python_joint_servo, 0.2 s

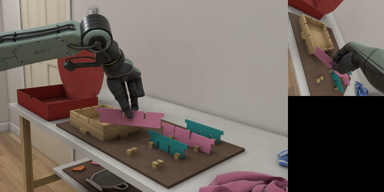R joints 55 -16 119 32 -74 -76, 370 -229 121, 11 -27 -96, 97 24 4, 0, tips 19 48 149, 31 65 150, 9 66 150, -13 50 69. Torso joints 791. Camera -360 -644 375, 87 44 -24, 46 -89 3
arm.servo_j([0.963, -0.287, 2.074, 0.561, -1.295, -1.318])
arm.gripper.move(0.000)
arm.move_thumb(0.019, 0.048, 0.149)
arm.move_index(0.031, 0.065, 0.150)
arm.move_middle(0.009, 0.066, 0.150)
arm.move_ring(-0.013, 0.050, 0.069)
torso.move(0.791)

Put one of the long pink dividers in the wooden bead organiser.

arm.servo_j([0.880, -0.225, 2.024, 0.655, -1.445, -1.489])
arm.move_thumb(0.021, 0.068, 0.141)
arm.move_index(0.029, 0.056, 0.147)
arm.move_middle(0.008, 0.057, 0.146)
arm.move_ring(-0.013, 0.052, 0.067)
